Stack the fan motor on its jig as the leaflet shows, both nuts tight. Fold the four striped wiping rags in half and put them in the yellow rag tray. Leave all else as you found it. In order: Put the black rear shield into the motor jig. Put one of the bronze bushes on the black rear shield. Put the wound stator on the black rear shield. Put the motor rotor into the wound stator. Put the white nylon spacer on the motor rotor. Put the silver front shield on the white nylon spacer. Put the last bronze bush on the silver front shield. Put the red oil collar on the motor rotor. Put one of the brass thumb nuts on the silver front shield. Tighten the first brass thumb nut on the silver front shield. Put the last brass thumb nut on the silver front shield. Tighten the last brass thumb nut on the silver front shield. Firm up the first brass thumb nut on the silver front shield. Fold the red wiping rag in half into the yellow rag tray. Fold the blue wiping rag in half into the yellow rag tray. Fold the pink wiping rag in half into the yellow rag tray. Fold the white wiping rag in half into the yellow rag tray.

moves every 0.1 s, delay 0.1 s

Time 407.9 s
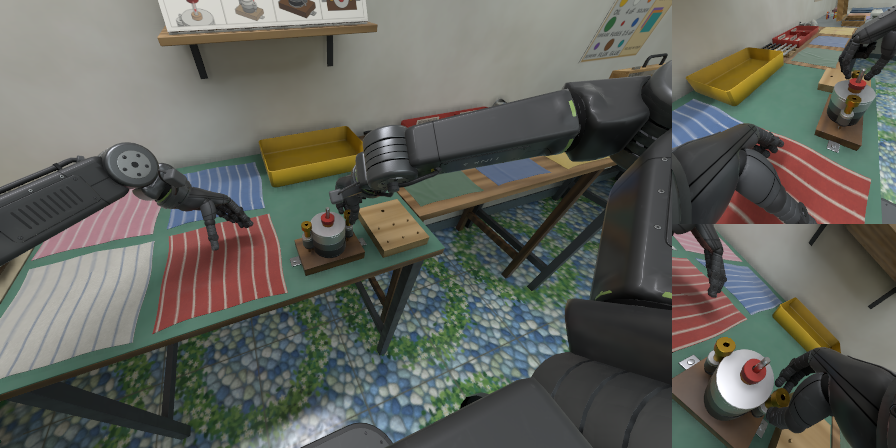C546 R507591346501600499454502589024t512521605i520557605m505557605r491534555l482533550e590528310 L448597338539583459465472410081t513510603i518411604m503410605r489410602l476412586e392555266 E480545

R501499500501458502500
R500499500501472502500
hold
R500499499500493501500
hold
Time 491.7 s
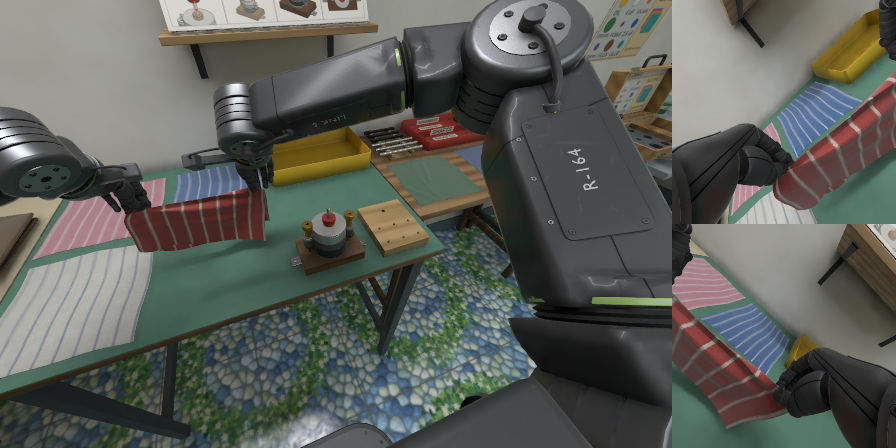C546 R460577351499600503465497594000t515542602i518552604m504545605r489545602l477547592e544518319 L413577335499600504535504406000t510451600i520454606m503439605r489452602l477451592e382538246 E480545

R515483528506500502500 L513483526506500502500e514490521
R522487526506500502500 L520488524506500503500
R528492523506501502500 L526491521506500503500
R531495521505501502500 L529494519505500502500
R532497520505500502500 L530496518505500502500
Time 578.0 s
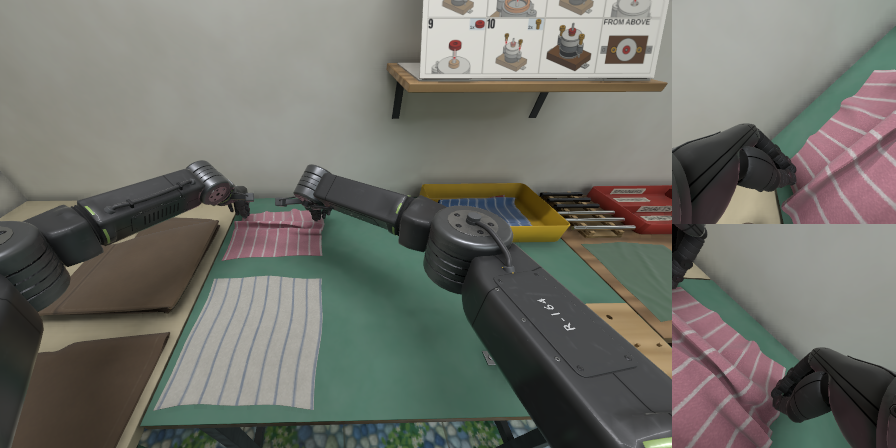C541 R487611386500600509498491600000t512535603i518542605m504541605r490542602l477544592e544562308 L437610390500600509502509400000t512465605i517457606m503458605r489458603l476457592e404558295 E500540

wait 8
R502500500502500500500 L501500500
R502501502504500500500 L501502501501500500500
R503504505506500500500 L501504502502500500500
R503505508508500500500 L502506503503500501500
R503506509509500500500i499497499 L502507504503500501500
R503507509509500501500 L502507504503500500500
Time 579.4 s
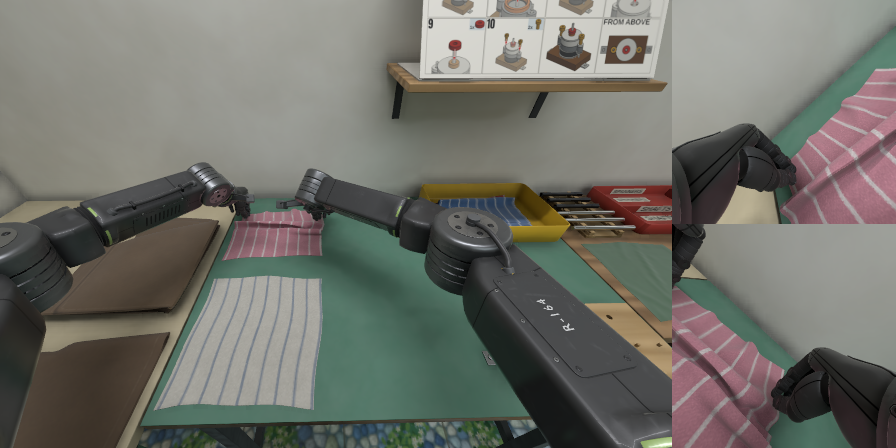C541 R487611388500599513498487599000t512535603i518542605m504541605r490542602l477544592e545563308 L437611390500600510502510401000t512465605i517457606m503458605r489458603l476457592e405559295 E500540

R503506507508500501500 L502506503503500500500
R502505506506500501500 L502505502
R502504503504500500500 L501504501
R501505501 L501505500
R501505499 L501505499e504501503
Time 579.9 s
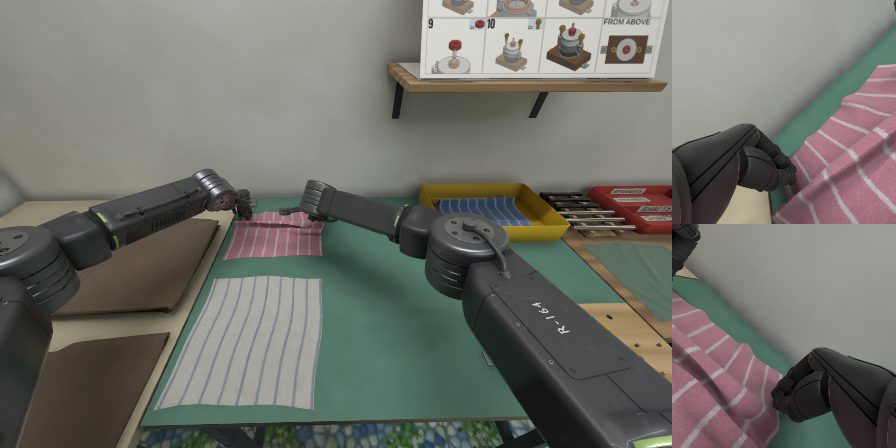C541 R488614392499597523498477597000t512535603i518542605m504541605r490542602l477544592e545565308 L437614392500599513502513401000t512465605i517457606m503458605r489458603l476457592e406561295 E500540

R501506499i500498499 L501506499e503502501
R501506499 L501505499e504501503
R501506499 L501505499
R501504500501500500500t501506498i499492498m500494499r500496500l500496500 L501503500501500500500
R501502501503500500500t502511496i498489496m500492498 L500502502502500500500t501491497i500509497m501506499r500504500l500503500
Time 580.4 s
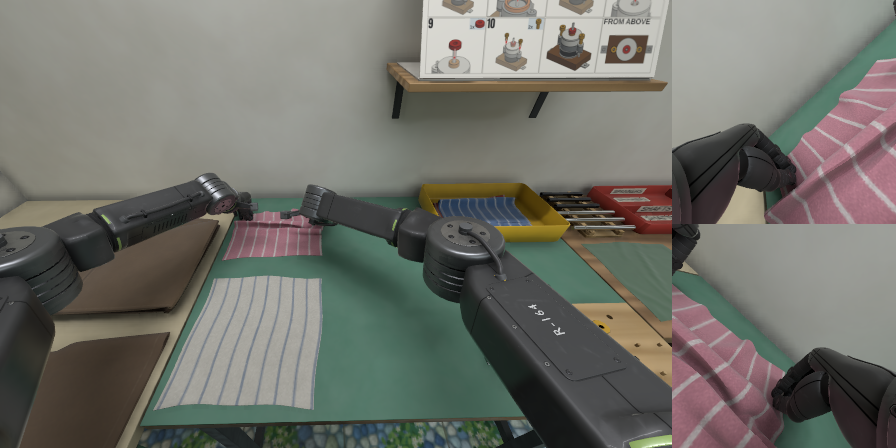C541 R488616392500597524498476597000t512535603i518542605m504541605r490542602l477544592e544567308 L438616392500599514502514401000t512465605i517457606m503458605r489458603l476457592e406561296 E500540

R501501503504500500500t502512496 L500502504503500500500t502485494i499511495m501507498l500504500
R502501505505500500500i499490496 L500502506504500500500t502482493i499512495m501508498
R502501507505500500500 L500502508505500500500m500506497
R502501508505500501500 L500502508505500501500
R502501508506500501500m501497498 L501502509506500501500
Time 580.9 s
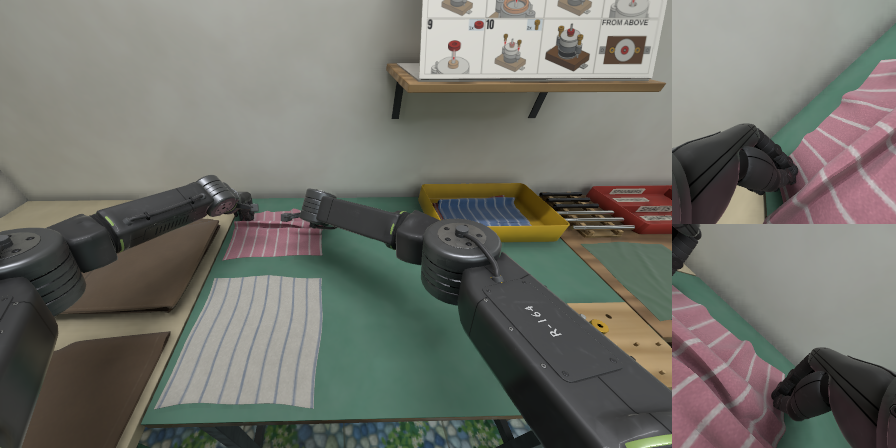C541 R488617394500596528498472596000t511536603i518540605m503537605r490538602l477540592e543568308 L437616395500599517502517402000t512464605i520461604m504462606r489462603l476460592e407562297 E500540

R502501508506500500500i498491496 L501501509506500500500i496507497
R502501508506500500500 L500501508506500500500
R502501508506500500500 L500501508505500500500
R502501507506500500500 L500501508505500500500t502487494
R502501507506500500500 L500501508505500500500
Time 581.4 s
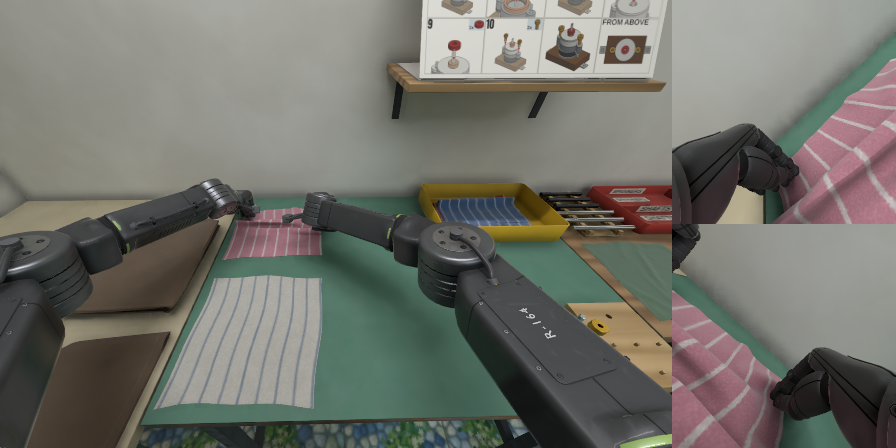C541 R488617397499594535498465594000t512536603i519539605m503537605r490538602l477540592e542569308 L437617398500597524502524403000t512461604i521462604m503464604r489462603l476460592e408564297 E500540

R502501507506500500500 L500501509505500500500
R502501507506500500500 L500501509506500500500
R502501508506500501500 L501501508506500500500
R502502508506500501500 L501501508506500501500
R502502508506500500500 L501501508505500501500
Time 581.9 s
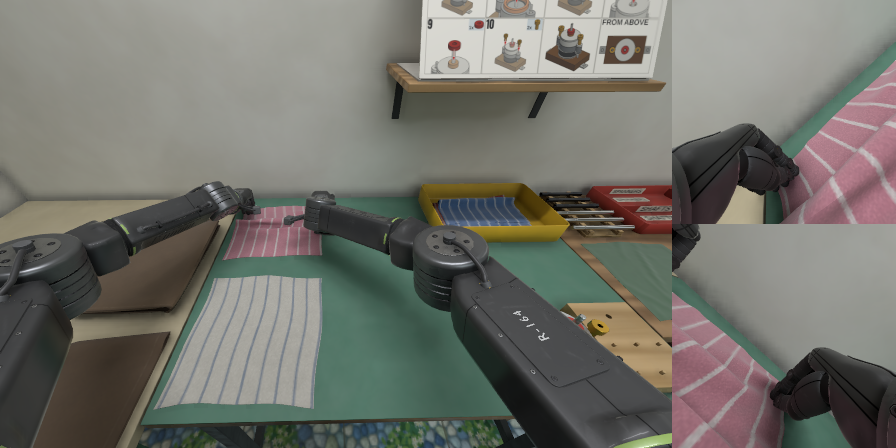C541 R488617401499591542498458591000t512537603i519539605m503537605r490538602l477540592e540570307 L437617402500595531502531405000t512460604i521462604m503464604r489462603l476460592e409566298 E500540

R502502508506500500500 L501501508505500500500
R502502507505500500500 L500501507504500500500
R502501505504500500500 L500501506504500500500
R502501503503500500500
hold
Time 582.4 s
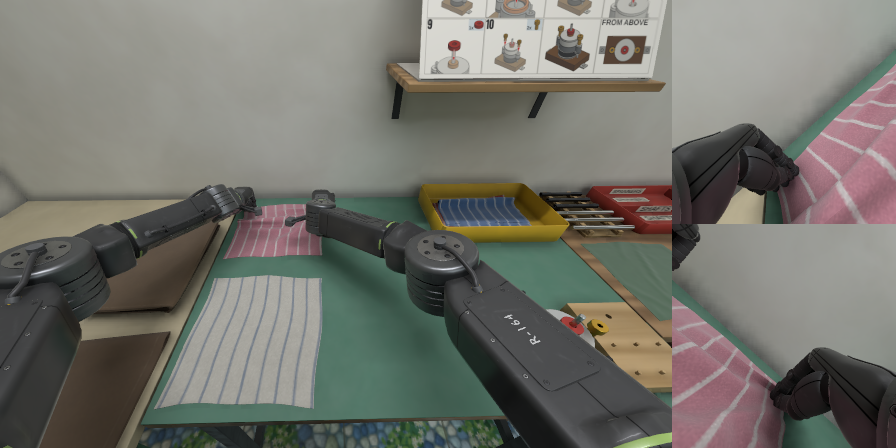C541 R488617404499587549498451587000t512537603i519539605m503537605r490538602l477540592e538572307 L437617405499593536502536407000t512460604i521462604m503464604r489462603l476460592e411567299 E500540

hold
hold
hold
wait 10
R502496499 L501496500
R502492499 L501491499
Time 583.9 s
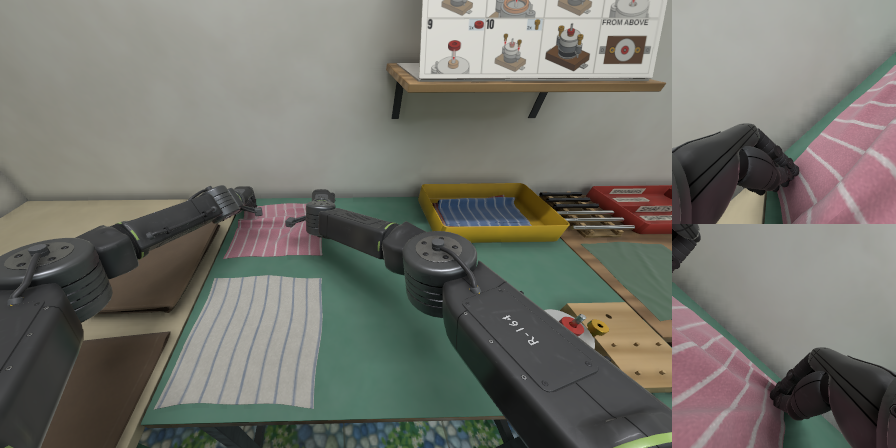C541 R488617404499587550498450587000t511537603i519539605m503537605r490538602l477540592e538572306 L437617405499593538502538407000t512460604i521462604m503464604r489462603l476460592e411568299 E500540

R502487498 L501487499
R501484497 L501484498
R501486496 L501487497
hold
Rt502503499i498499499m501502499r500504500l500504500 Lt500503501i497496501m501495500r500496500l500497500
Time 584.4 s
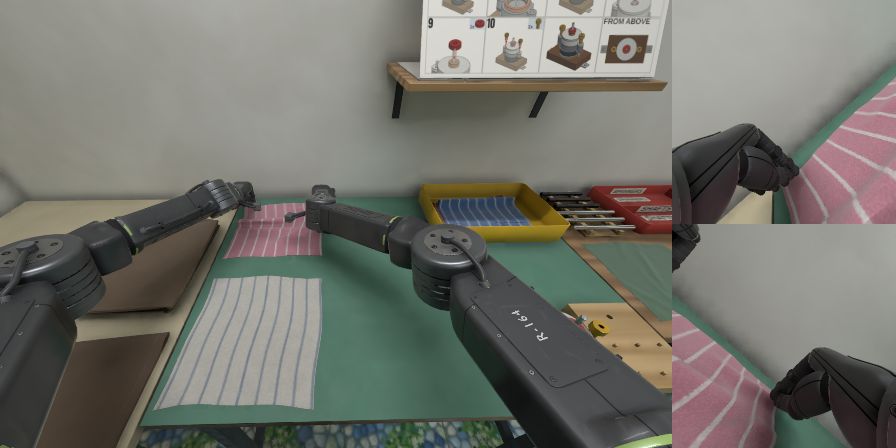C541 R488612403499587550498450587000t511537603i519539605m502537605r490538602l477540592e540569307 L437613405499593538502538407000t512460603i521462604m503463605r489462603l476460592e410566298 E500540

Ll501496500
Ri498498499 Lt500503501i498497501m500496501
Lt500503500l500498500
Rt501500500i500497499m501500500 Lt500502500i501499500
Rt501499500i500497499 Lm500498501l500499500
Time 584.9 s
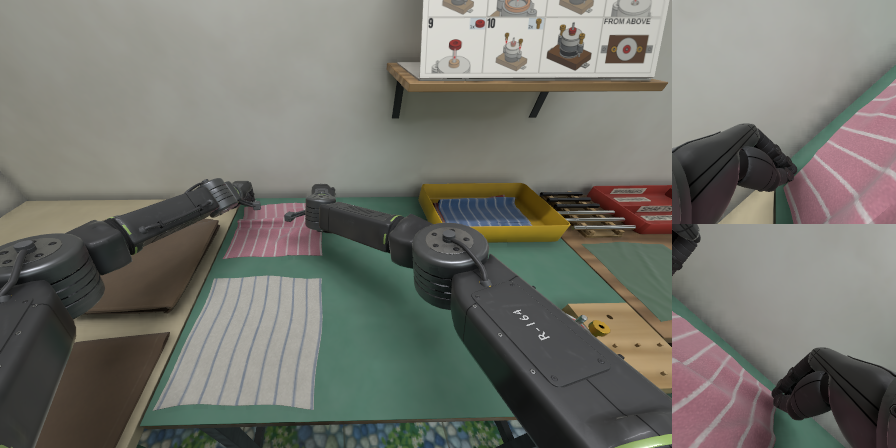C541 R488612403499587550498450587000t512537603i518543606m503541605r490542602l477544592e540569307 L437612405499593538502538407000t511461603i519458606m503460605r489458603l477457592e410566298 E500540

R501497498499500500500t500491502i501506502m500508502r499508502l498508502 L501497497499500500500t499510502i502493502m499490502r500493501l498493502
R500495496497500500500t500474503i502524503m499525503r499522503l497521502 L501494495498500500500t499525502i502478503m499475503r500482502l498482502
R500491494495500500500t500462501i502536500m499535501r499538500l499535498 L501491493496500500500t499536501i502465502m498469502r499468500l499471500
R500488492493500500500t501467500i499530499m500533499r500530499 L501488491495500500500t500530499i500468499m500473499r500473499l501474498e498487500
R500486491492500500500t501480498m500520497r501518497 L500487490494500500500i499480498m501483498r501483498l502484497
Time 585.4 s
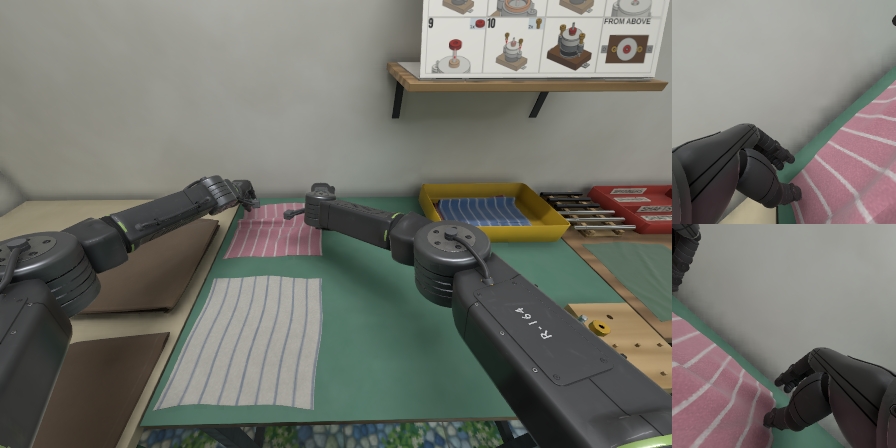C541 R488611402499588547498453588045t512509606i520566609m503568608r488569605l474570593e541568307 L437611404499594535502535406038t510487605i521437609m502435608r489435604l475434594e409564297 E500540

R500486490491500500500i498513497m500510498r501509498l502508496 L500486488493500500500t501508499i498490497r501492498l502492497
R499487489490500500500 L500488487492500500500
R499488489489500500500 L500489486492500500500t501501500
R499491488489500500500i500504498 L501491484492500500500t501500500i499499498
R499494488489500500500i500503498 L502492484492500500500t501499500m501501499
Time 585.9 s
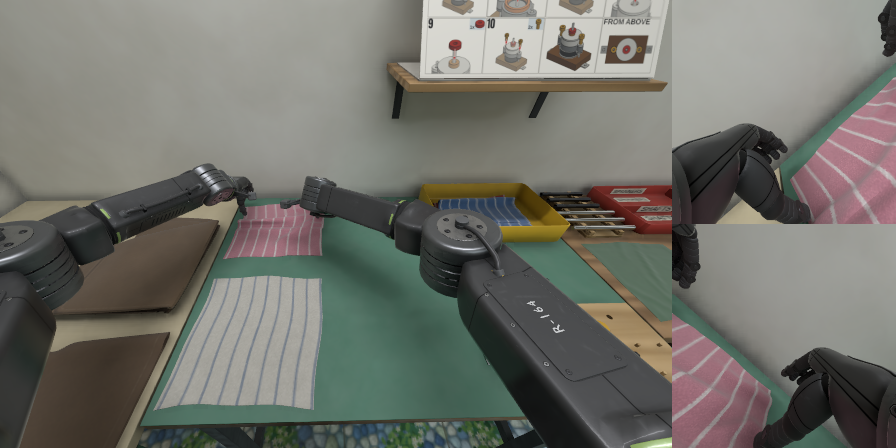C541 R488607399500593536498464593072t513496604i517580607m503583605r489583602l477580590e542563308 L436607399499596527502527404064t512499604i519423606m503423606r490423602l478425592e407559296 E500540

R499496488489500500500i500503498 L502495483492500500500
R498498488489500500500i500503498 L501497482492501500500
R499499487489500500500i500504498 L501499482492501500500
R499500487489500500500l500503499 L501500482492500500500
R499500487489500500500i501504498 L501500482492500500500
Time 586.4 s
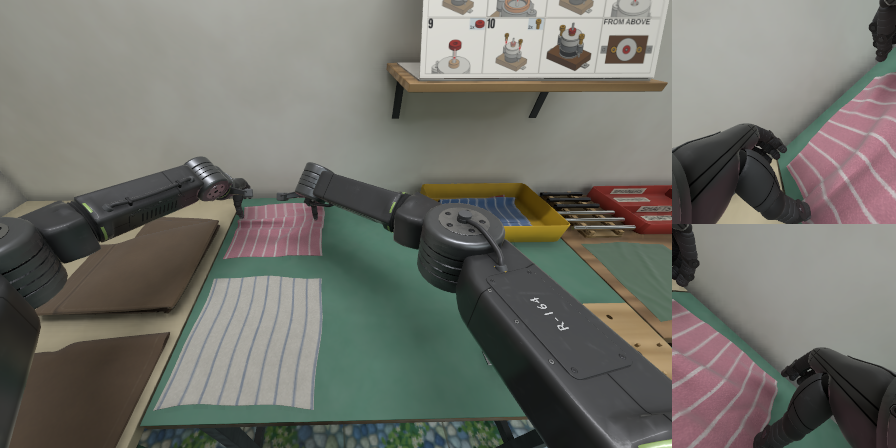C541 R487606394500598522498478598072t513496604i517579607m503583605r489583602l477580590e542561308 L437606393500599516502516401062t512498604i518423605m504424605r490423602l478425592e404557295 E500540

R499500488489500500500 L501500483492500500500
R499500488489500500500 L501500483492500500500
R499499488489500500500i500503498 L501501483492500500500
R500499489491500500500i500503498 L501500485493500500500
R500499490493500500500i500503498 L501500488494500500500
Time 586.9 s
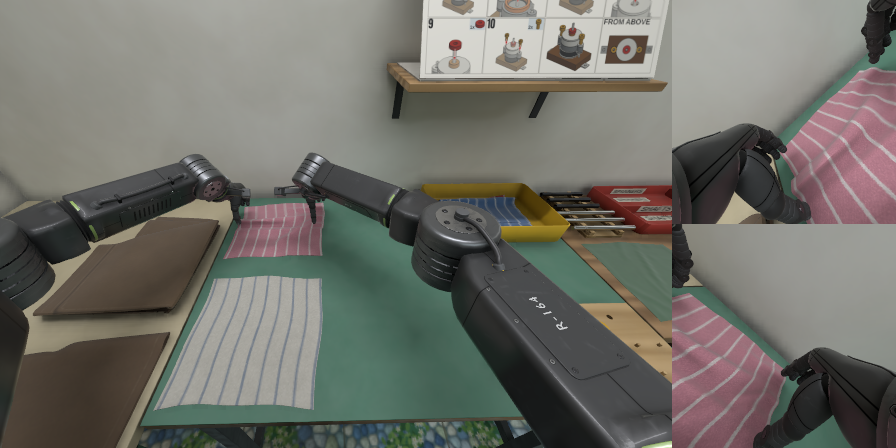C541 R486606390500600507498493600072t513496604i518579607m503583605r489583602l477583588e540560308 L437606386500600506502506400062t512498604i518423605m504424605r490423602l478425592e402556293 E500540

R500499493495500500500i500504498
Ri500504498 L501499495
Ri500504498 Le502497501
hold
hold
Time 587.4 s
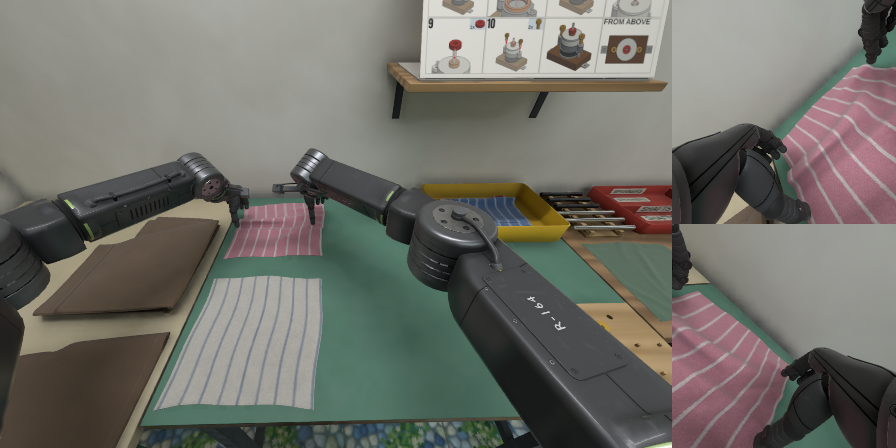C541 R486606388500600501498499600072t513496604i517579607m503583605r489583602l477583588e538559307 L437606384500600502502502400062t512498604i518423605m504424605r490423602l478425592e402555293 E500540

hold
hold
R502502499 L501501499t500501500i500499500m500499500r500499500l499496499
R501504499 L501504499t500503500i500497500m500497500r500497500l499495498
R501507499 L502507500l499495498
R501509499 L502510500
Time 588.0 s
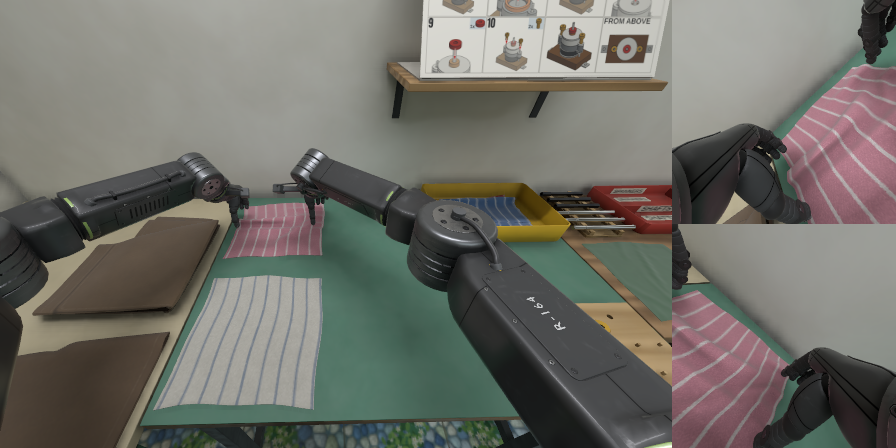C541 R486607388500600501498499600072t513496604i517579607m503583605r489583602l477583588e538560307 L437607384500600502502502400064t512499604i518422605m504423605r489422602l477423591e402554293 E500540

R501511499 L502511500
R501512499 L502512500
R501510499 L501510500
R501508499 L501508499
R501507499 L501507499
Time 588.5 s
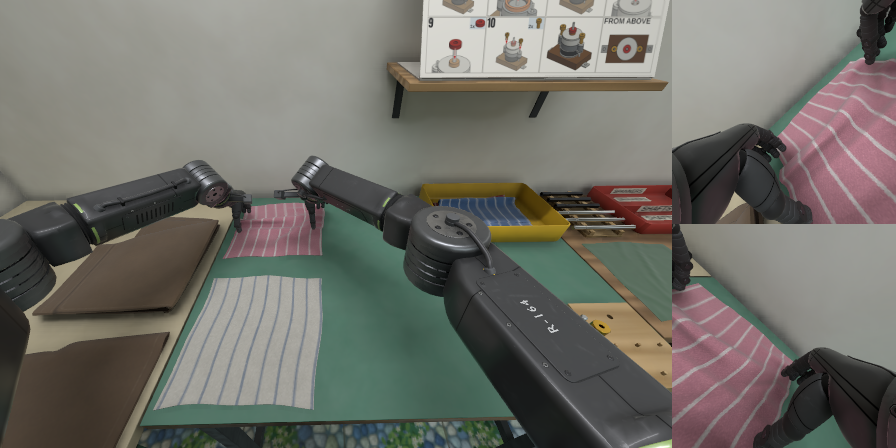C541 R486611388500600501498499600072t513496604i517579607m503583605r489583602l477583588e537562307 L437611384500600502502502400068t512501604i518420605m504421605r489420602l477422590e403556293 E500540

R501508499 L501508499
R501509498 L501508499
R501509498 L501509499
R501509498 L501509499
R501509498 L501509499
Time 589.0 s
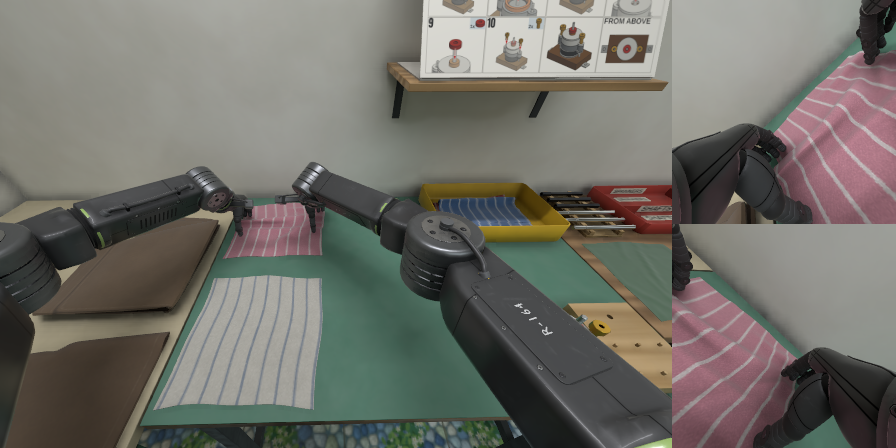C541 R485614389500600501498499600072t513496604i517579607m503583605r489583602l477583588e536564307 L437614384500600502502502400068t512501604i518420605m504421605r489420602l477422590e403558294 E500540

hold
hold
Rt500502500i500507498r500499500l500499500
Rt500508501i500504499m500498500r500496500l500497501
Rt500514501i500501500m500496500
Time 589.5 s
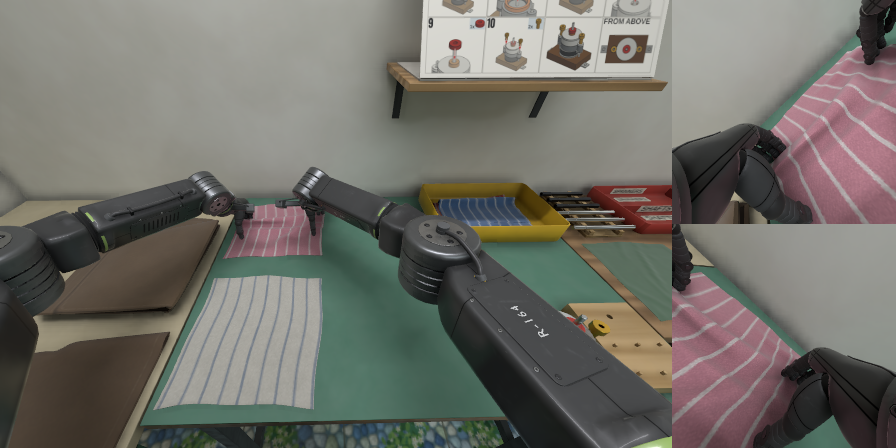C541 R485617389500600502498498600072t513496604i517580607m503583605r489583602l477583589e535565306 L437617384500600502502502400068t512501604i518420605m504421605r489420602l477422590e403559294 E500540

Rt500515501i500498500 Lt501500501m499499501
Rt500510501r500498500l500499501
Rm500498500r500498500l500498501 Lt501493500i500507500m500506500r500506500l500506501
R502501497t500506500i500499500m500497500r500497500l500497501 L501501499t501490500i500513501m500512500r500512500
R502501496 Li500513501r500513500l500505501
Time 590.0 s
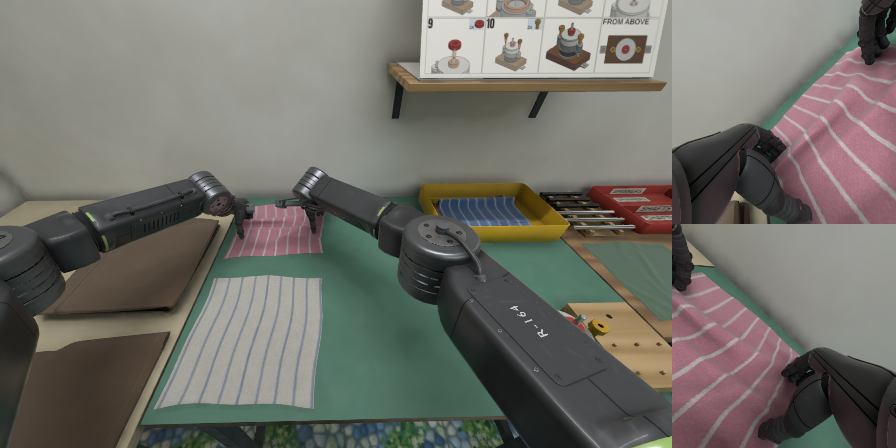C541 R485616389500600501498499600061t513505606i517579607m503579605r490579602l477580590e535565307 L437617385500600502502502400066t512500605i518421605m503421605r489421602l477423591e403559294 E500540

R502501495 Lt500489500i500505500m500507500r500506500l500502499
R502501495t500506500i500498500m500498500r500498500l500499501 Li500504500m500505500r500504500
R502501495i500498500m500498500r500498500 Lt500496500m500505500
R501501495t500505499i500497499m500497499r500497500l500498501 Lt501498500m500501500r500505500l499503499
R501501495t500505499m500497500l500497501 Lt501493500i500505499m500503499r500506500l499507500
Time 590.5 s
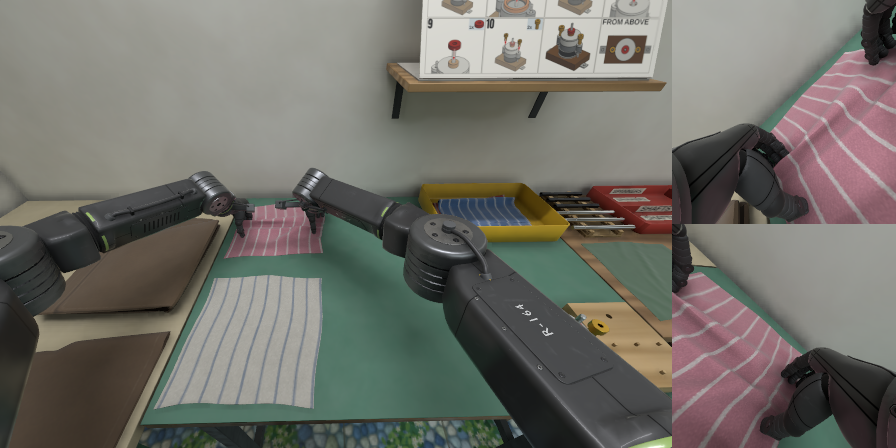C541 R485616387500600501498499600053t513510605i517577607m503576605r490576602l477577591e537565307 L437617385500600502502502400049t512494605i518434606m503431605r490433602l477430592e403559294 E500540

R501501495t500505499i500497499m500497500r500497500l500496501 Lt501488499i499506499m500504499
R501501495t500507499i500495500m500495500r500494500l500495500 Ll500504500
R501501495t500507499i500494500m500494500r500494500l500494500 Lt501487500i500504500m500503500r500502500l500503500
Rt500507499i500494500m500494500r500494500l500495500 Lt501489499i500505499m500504500r500504500l500504500
Rm500495500r500495500l500496500 Lt501492500i500503500r500504500l500504500
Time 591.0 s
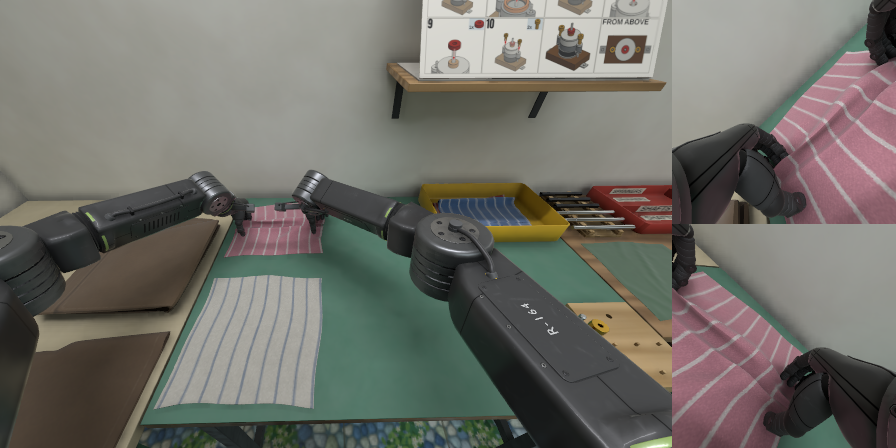C541 R485617386500600501498499600042t513516604i517571606m503570605r490569602l477570592e539565308 L437617384500600501502501400039t512489604i517440605m503435605r490439602l477437592e403559294 E500540

Rt500504500r500495500l500496500 Lt501494499i500502500m500503500r500504500l500504500
Rt500503500i501498500m500497500r500495500l500496500 Lm500502500r500504500l500504500
Rt500501500l500497500 Lt500497500
Rm500498500r500497500l500497500
Rm500498500r500498500 Lr500501500
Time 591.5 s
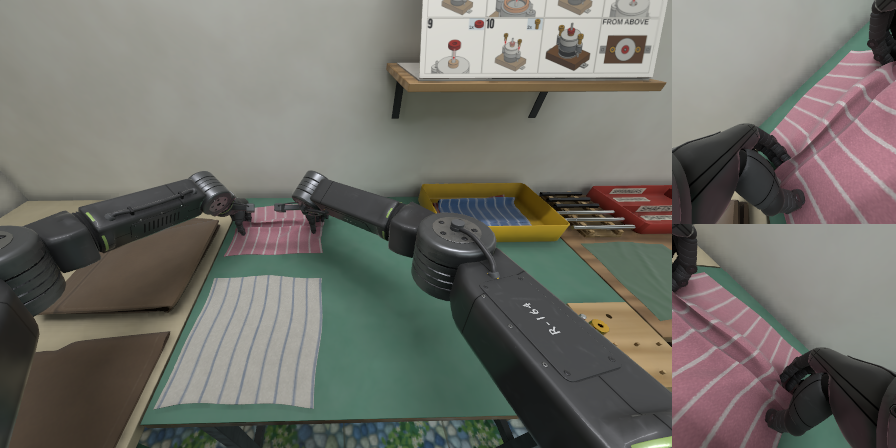C541 R485617385500600501498499600035t513519604i518567606m503564605r490562602l477564592e540565308 L437617385500600501502501400033t512486604i517443605m503439605r490445602l476444592e403559294 E500540

Rt500505499i500497499m500497499l500498500 Lt501493499i500502500m500502500r500501500l501501500
Rt501509498i500494499m500497499r500499500 Lt501488499i500505500m500503500
Rm500497499r500499500 Lt501488498i500505499m500503500
Rt501508499i500496500m500498500l500499500 Lt501488498i500505499m500503500r500502500l500502500
Rt500505500i500496500m500497501r500498500l500498500 Lt501489498i500504499m500504500r500503500l500503500
Rr500498500l500497500
